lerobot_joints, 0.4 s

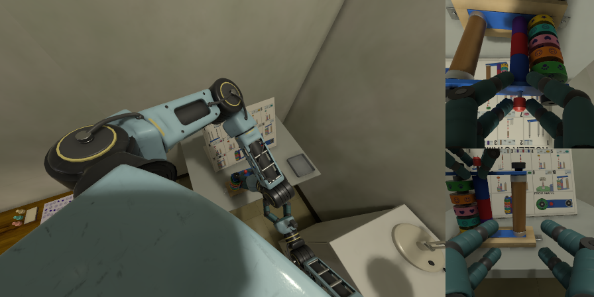R joints 23 30 -95 61 -139 -52 -92, 369 -31 86, 50 86 -5, 86 -50 0, 46, tips 19 -31 131, 19 31 131, -19 31 131, -19 -31 131. L joints 79 6 -126 101 62 -93 80, 361 114 171, 26 54 -80, -90 44 0, 13, tips 19 15 131, 19 -14 131, -19 -15 132, -19 14 131. Torso joints 861. Base. Head 39 58. Camera 107 43 787, 41 34 -85, 63 -77 0
{"right_j1.pos": 23.4, "right_j2.pos": 30.4, "right_j3.pos": -95.0, "right_j4.pos": 61.1, "right_j5.pos": -139.1, "right_j6.pos": -52.3, "right_j7.pos": -91.7, "right_grip.pos": 41, "right_thumb_x.pos": 18.7, "right_thumb_y.pos": -31.0, "right_thumb_z.pos": 131.3, "right_index_x.pos": 18.6, "right_index_y.pos": 31.1, "right_index_z.pos": 130.7, "right_middle_x.pos": -18.6, "right_middle_y.pos": 30.7, "right_middle_z.pos": 130.5, "right_ring_x.pos": -18.6, "right_ring_y.pos": -30.8, "right_ring_z.pos": 130.7, "left_j1.pos": 79.2, "left_j2.pos": 6.3, "left_j3.pos": -125.7, "left_j4.pos": 100.9, "left_j5.pos": 62.5, "left_j6.pos": -93.5, "left_j7.pos": 80.1, "left_grip.pos": 11, "left_thumb_x.pos": 18.6, "left_thumb_y.pos": 14.8, "left_thumb_z.pos": 131.0, "left_index_x.pos": 18.6, "left_index_y.pos": -14.2, "left_index_z.pos": 130.8, "left_middle_x.pos": -18.6, "left_middle_y.pos": -14.9, "left_middle_z.pos": 131.5, "left_ring_x.pos": -18.6, "left_ring_y.pos": 14.4, "left_ring_z.pos": 131.4, "t1.pos": 861.1, "forward.pos": 0.0, "left.pos": 0.0, "turn_left.pos": 0.0, "pan.pos": 39.4, "tilt.pos": 58.0}

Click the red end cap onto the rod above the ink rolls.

{"right_j1.pos": 23.4, "right_j2.pos": 30.4, "right_j3.pos": -95.0, "right_j4.pos": 61.0, "right_j5.pos": -139.1, "right_j6.pos": -52.3, "right_j7.pos": -91.7, "right_grip.pos": 42, "right_thumb_x.pos": 18.7, "right_thumb_y.pos": -30.9, "right_thumb_z.pos": 131.3, "right_index_x.pos": 18.6, "right_index_y.pos": 30.7, "right_index_z.pos": 130.8, "right_middle_x.pos": -18.6, "right_middle_y.pos": 31.0, "right_middle_z.pos": 130.6, "right_ring_x.pos": -18.6, "right_ring_y.pos": -31.1, "right_ring_z.pos": 130.8, "left_j1.pos": 78.5, "left_j2.pos": 6.1, "left_j3.pos": -126.2, "left_j4.pos": 100.1, "left_j5.pos": 61.9, "left_j6.pos": -92.9, "left_j7.pos": 80.1, "left_grip.pos": 11, "left_thumb_x.pos": 18.6, "left_thumb_y.pos": 14.6, "left_thumb_z.pos": 131.0, "left_index_x.pos": 18.6, "left_index_y.pos": -14.6, "left_index_z.pos": 130.6, "left_middle_x.pos": -18.6, "left_middle_y.pos": -10.9, "left_middle_z.pos": 129.5, "left_ring_x.pos": -18.6, "left_ring_y.pos": 11.3, "left_ring_z.pos": 130.1, "t1.pos": 861.1, "forward.pos": 0.0, "left.pos": 0.0, "turn_left.pos": 0.0, "pan.pos": 39.3, "tilt.pos": 58.0}
